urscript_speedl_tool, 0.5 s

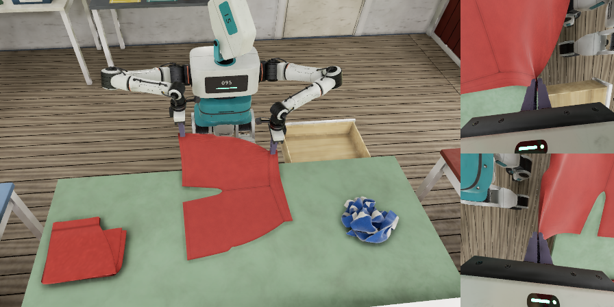R -215 1164 1144, 0 100 1, 10 1 -100, 3. L 221 1225 1090, 0 100 0, -10 0 99, 5. Base. Camera 2125, 1 75 66, 100 -1 0

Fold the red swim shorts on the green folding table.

speedl(in_tool([0.000, 0.114, -0.115, 0.00, 0.00, 0.00]), a=5) # right
rq_move(255) # right
speedl(in_tool([0.002, -0.067, -0.067, 0.00, 0.00, 0.00]), a=5) # left
rq_move(255) # left
set_base([0.000, 0.000, 0.000])
